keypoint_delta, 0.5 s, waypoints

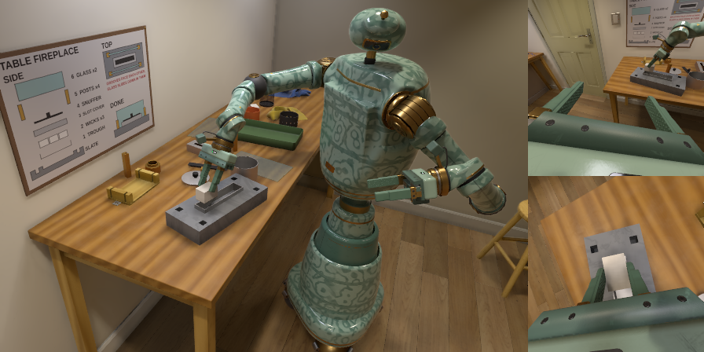R -139 631 1018, -31 87 -40, -79 0 61, 37. L 292 460 762, -96 26 6, 14 29 95, 110. Base. Camera 761, 3 50 87, 100 -6 0

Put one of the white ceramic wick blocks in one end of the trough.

R500514500494499504507500495 L500500500 B500500500
